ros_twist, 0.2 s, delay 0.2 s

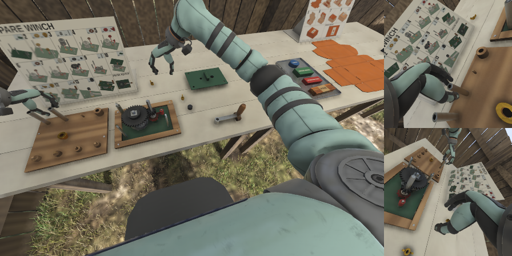R 579 -47 171, 0 0 -100, 34 94 0, 44, tips 13 11 105, 20 68 105, 5 68 105. L 572 403 88, 0 0 -100, -91 42 0, 26, tips 12 -20 105, 20 -59 105, 6 -59 106. Base. Camera 130 -19 499, 47 -17 -87, -28 -96 4

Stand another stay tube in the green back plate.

right_twist: {linear: {x: 0.000, y: 0.000, z: 0.000}, angular: {x: 0.00, y: 0.00, z: 0.00}}
right_gripper: {position: 0.044}
right_thumb: {thumb_x: 0.000, thumb_y: 0.000, thumb_z: 0.000}
right_index: {index_x: 0.000, index_y: 0.000, index_z: 0.000}
right_middle: {middle_x: 0.000, middle_y: 0.000, middle_z: 0.000}
left_twist: {linear: {x: 0.000, y: 0.000, z: 0.000}, angular: {x: 0.00, y: 0.00, z: 0.00}}
left_gripper: {position: 0.015}
left_thumb: {thumb_x: 0.001, thumb_y: -0.034, thumb_z: 0.000}
left_index: {index_x: 0.000, index_y: 0.025, index_z: 0.000}
left_middle: {middle_x: 0.000, middle_y: 0.031, middle_z: 0.000}
cmd_vel: {linear: {x: 0.000, y: 0.000}, angular: {z: 0.00}}
